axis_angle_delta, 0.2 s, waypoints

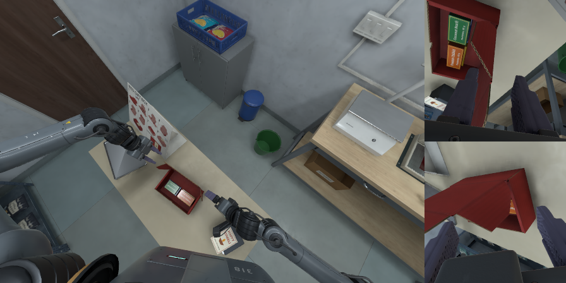R 201 -4 211, 27 57 -77, -46 -63 -63, 94. L 351 307 249, -13 -39 -91, 96 -29 -1, 40. Base. Head 9 69. Camera 215 8 916, 36 5 -93, 15 -99 0

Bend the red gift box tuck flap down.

right position: 0.8 -0.9 0.2; rotation: 0.98 -0.13 0.14 3.7
left position: 0.0 -1.6 0.0; rotation: -0.13 -0.09 -0.99 7.1
base: 0.0 0.0 0.0
head: -0.1 0.0
